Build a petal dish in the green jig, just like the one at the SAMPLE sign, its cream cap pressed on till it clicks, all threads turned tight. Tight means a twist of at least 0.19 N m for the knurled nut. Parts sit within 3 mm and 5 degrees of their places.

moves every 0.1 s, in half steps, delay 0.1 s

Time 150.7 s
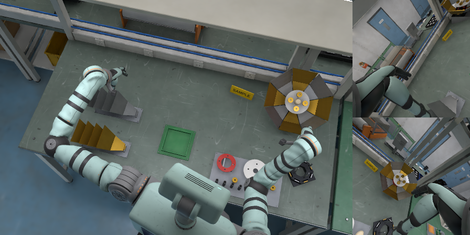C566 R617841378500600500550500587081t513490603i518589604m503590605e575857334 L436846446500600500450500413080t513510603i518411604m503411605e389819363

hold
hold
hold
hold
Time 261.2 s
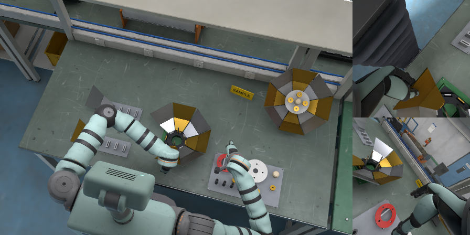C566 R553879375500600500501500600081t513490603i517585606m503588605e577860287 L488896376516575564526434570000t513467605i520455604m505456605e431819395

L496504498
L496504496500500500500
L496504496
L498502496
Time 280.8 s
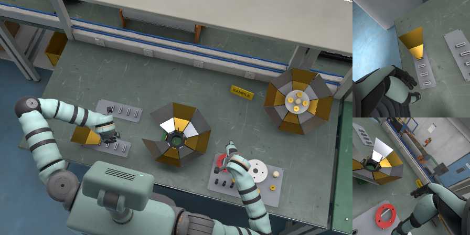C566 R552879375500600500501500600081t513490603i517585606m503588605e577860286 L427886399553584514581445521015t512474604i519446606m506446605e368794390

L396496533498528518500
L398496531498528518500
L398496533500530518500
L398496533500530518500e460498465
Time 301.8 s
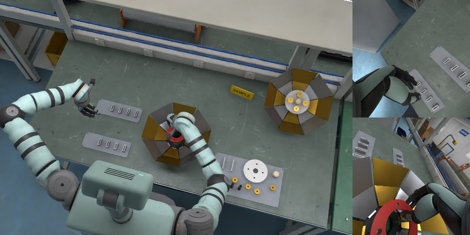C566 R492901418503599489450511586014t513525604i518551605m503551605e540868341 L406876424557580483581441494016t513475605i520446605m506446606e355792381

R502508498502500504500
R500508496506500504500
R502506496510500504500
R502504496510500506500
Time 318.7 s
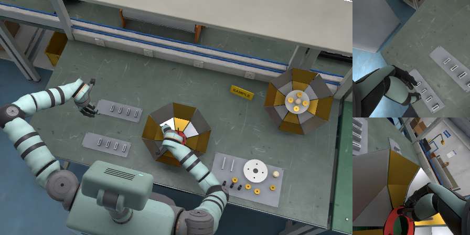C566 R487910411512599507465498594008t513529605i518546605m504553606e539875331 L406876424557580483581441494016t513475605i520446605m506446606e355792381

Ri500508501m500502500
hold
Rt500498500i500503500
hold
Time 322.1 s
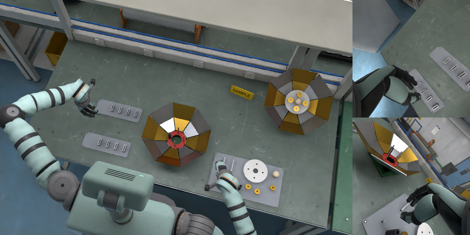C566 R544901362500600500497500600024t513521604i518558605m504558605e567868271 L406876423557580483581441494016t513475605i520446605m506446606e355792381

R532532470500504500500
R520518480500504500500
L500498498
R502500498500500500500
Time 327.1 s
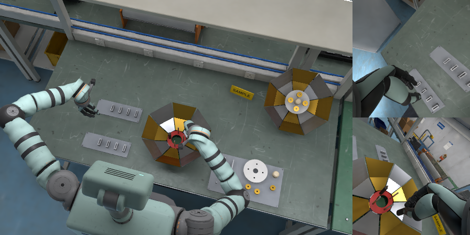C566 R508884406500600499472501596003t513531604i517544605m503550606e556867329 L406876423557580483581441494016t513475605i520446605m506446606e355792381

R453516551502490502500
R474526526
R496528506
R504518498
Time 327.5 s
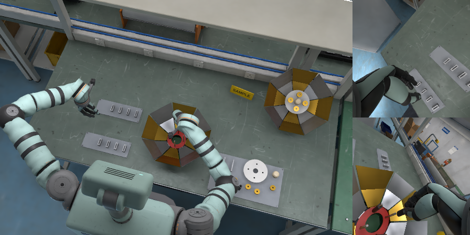C566 R498887418500600499465501594003t513531604i517544605m503550606e547865339 L406876424557580483581441494016t513475605i520446605m506446606e355792381

hold
hold
hold
R500498498502500500500
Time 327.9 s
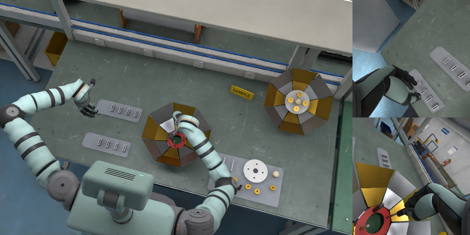C566 R498890418500600500465500594003t513531604i517544605m504550606e547866338 L406875423557580483581441494016t513475605i520446605m506446606e355792381

R500498496504500500500
R502500494508500500500
R502502494510500500500
R500502494510500502500
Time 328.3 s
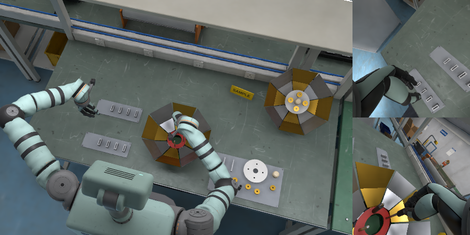C566 R498890418500600503465497594003t513531604i517544605m504550606e547867337 L406876424557580483581441494016t513475605i520446605m506446606e355792381

R498504494510500502500
R500508496506500500500
R502510498
R502506498
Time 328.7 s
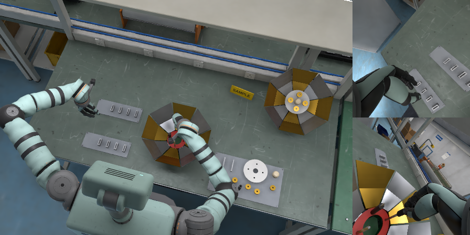C566 R497892417499600509465491593003t513531604i517544605m504550606e547870334 L406876423557580483581441494016t513475605i520446605m506446606e355792381

R500504498
hold
hold
hold
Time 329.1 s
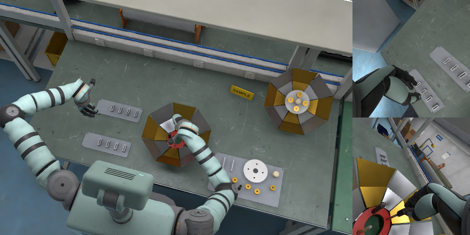C566 R497894417499600509465491593003t513531604i517544605m504550606e547870333 L406876423557580483581441494016t513475605i520446605m506446606e355792381

hold
R502504498
R502516498
R502530498
R502544498
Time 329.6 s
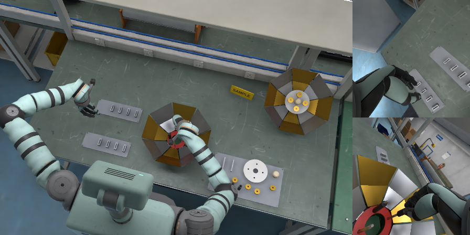C566 R497897418499600509465491593003t513531604i517544605m504550606e547871333 L406876423557580483581441494016t513475605i520446605m506446606e355792381

R500552496
R500550498
R502534498
R502516498
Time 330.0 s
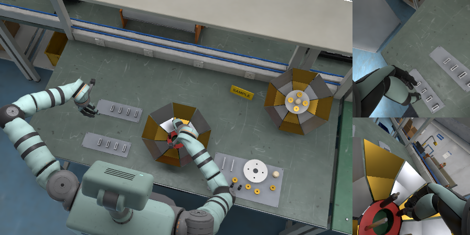C566 R497908418499600509465491593003t513531604i517543605m504550605e545873330 L406876423557580483581441494016t513475605i520446605m506446606e355792381

R500506498
hold
hold
Rt499505499i500499500m500495498
Rt500502500m500498500
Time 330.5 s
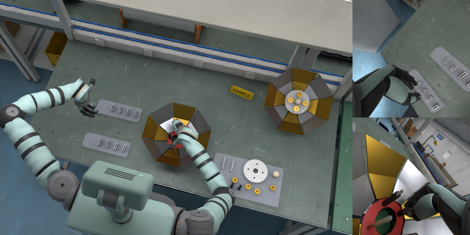C566 R497909418499600509465491593003t513531604i517543605m504550605e545874329 L406876423557580483581441494016t513475605i520446605m506446606e355792381

Rt500499500i500501500m500501500
Ri500502500
Rt500498500i500503500m500502500
Rt500498500i500503500m500503500
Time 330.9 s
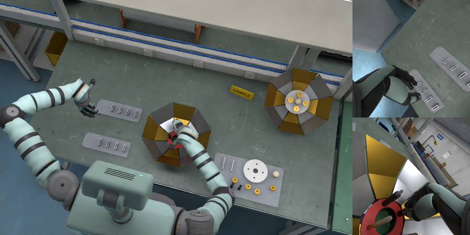C566 R497910418499600509465491593006t513529604i517544605m503551606e545874329 L406876423557580483581441494016t513475605i520446605m506446606e355792381

Rt500494500i500508500m500506500
Rt500494500i500509500
Rt500497500m500502500
Rt500499500
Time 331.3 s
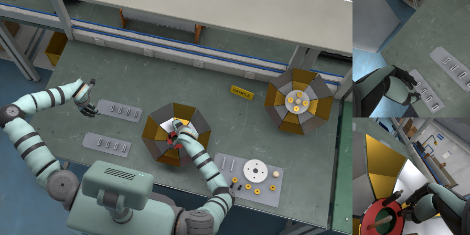C566 R497910418499600509465491593018t513524605i517552605m503557606e545874329 L406876423557580483581441494016t513475605i520446605m506446606e355792381

R502494498
R502486498
R500474496
R500456496m500499500
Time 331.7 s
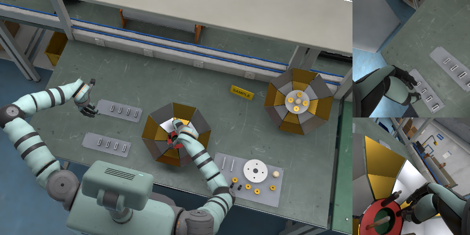C566 R498908418499600509465491593019t513524605i517555605m503556606e545874330 L406876423557580483581441494016t513475605i520446605m506446606e355792381

R502444498
R502452498
R502468498
R500484498
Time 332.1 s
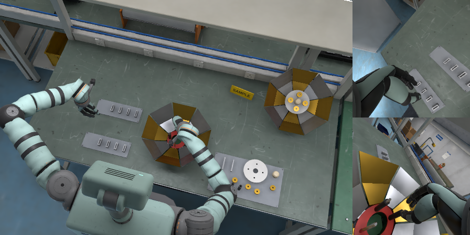C566 R497898417499600509465491593019t513524605i517555605m503555606e547872332 L406876423557580483581441494016t513475605i520446605m506446606e355792381

hold
R502496498
hold
R502494496t500498500i500502500m500502500
R508476490t500497500i500503500m500503500
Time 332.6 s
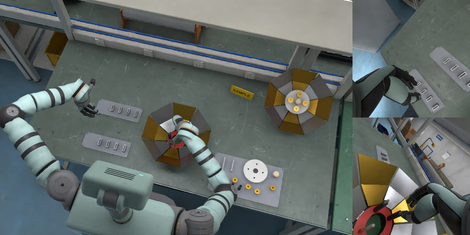C566 R498897418499600509465491593019t513524605i517555605m503555606e547871332 L406876423557580483581441494016t513475605i520446605m506446606e355792381

R520460480500502500500
R539462459498508500500
R557472439496512500500
R569482429496514500500e543508437
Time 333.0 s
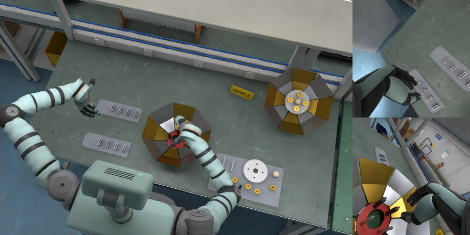C566 R502891413500600509468492594024t512521605i518558605m503558606e551871329 L406876424557580483581441494016t513475605i520446605m506446606e355792381

R577492423496516500500
R579496421494516500500
R577496421494516500500
R577500423494516500500
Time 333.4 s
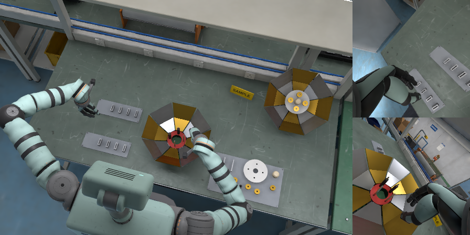C566 R518888396500600506479494598025t512521605i518558605m503558606e562871313 L406875423557580483581441494016t513475605i520446605m506446606e355792381

R575504423494516500500
R571510427494514500500e529484410
R567520431496510500500
R563530435498508500500
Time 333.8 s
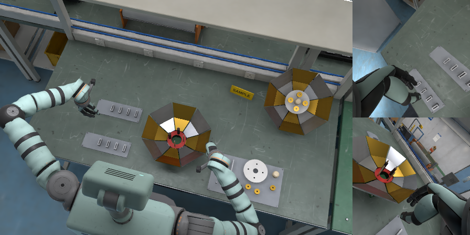C566 R535890380500600503490497600025t512521605i518558605m503558606e570868293 L406875423557580483581441494016t513475605i520446605m506446606e355792381

R559538437498508500500
R559542439498506500500
R557542441498506500500
R553540445e489484432
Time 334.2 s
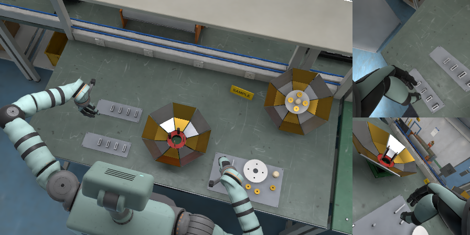C566 R548898366499600501496499600025t512521605i518558605m503558606e572863272 L406875423557580483581441494016t513475605i520446605m506446606e355792381

R547536449498504498500
R534526464
R520516478
R510506488500502500500
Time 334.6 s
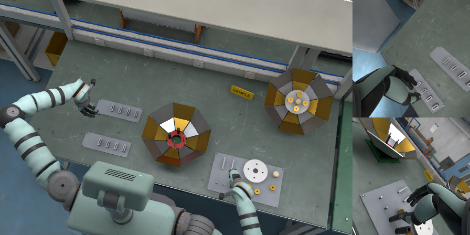C566 R558906355500600500499500600025t512521605i518558605m503558606e570859259 L407875423557580483581441494016t513475605i520446605m506446606e355792381

hold
hold
hold
hold
R498498500
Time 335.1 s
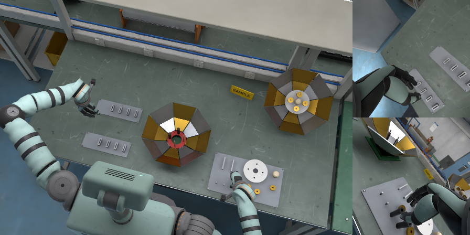C566 R560907354500600500500500600025t512521605i518558605m503558606e569859258 L407876423557580483581441494016t513475605i520446605m506446606e355792381

R496498500
hold
hold
hold
R500512498t500501500i500499500m500499500
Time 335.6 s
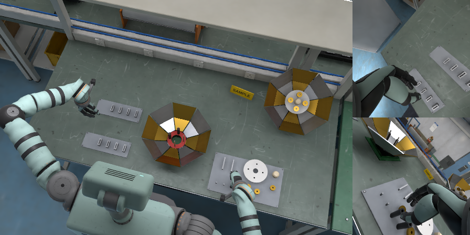C566 R559907354500600500500500600025t512521605i518558605m503558606e569859258 L407875423557580483581441494016t513475605i520446605m506446606e355792381

R502528498
R502534498
R498534498
R500524498500500498500
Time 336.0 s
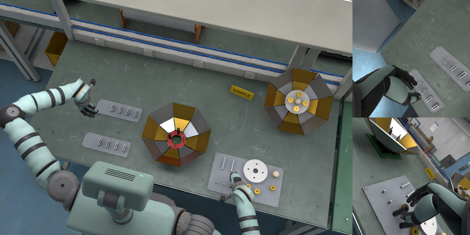C566 R560913354500600500500500600023t513521605i517557605m503557606e567862258 L407875423557580483581441494016t513475605i520446605m506446606e355792381

R500514498
hold
hold
R500498498t500503500i500497500m500496500
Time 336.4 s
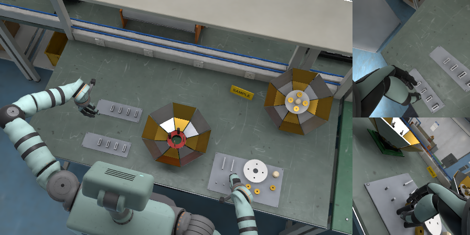C566 R560917354500600500500500600023t513522605i517557605m503557606e566863259 L407875423557580483581441494016t513475605i520446605m506446606e355792381

Rt500505500i500494500m500494500
Rt500505500m500494500
Rt500505500i500494500m500494500
Rt500505500i500494500m500494500
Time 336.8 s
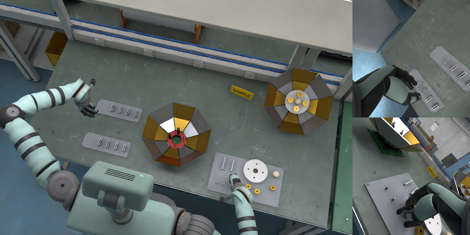C566 R560917354500600500500500600013t513526605i517552606m503551606e566863258 L407875423557580483581441494016t513475605i520446605m506446606e355792381

Rt500505500i500494500m500494500
Rt500500499i500499499m500493499
Rt500505498i500497498m500498498
Rt501509497i500495498m500498498
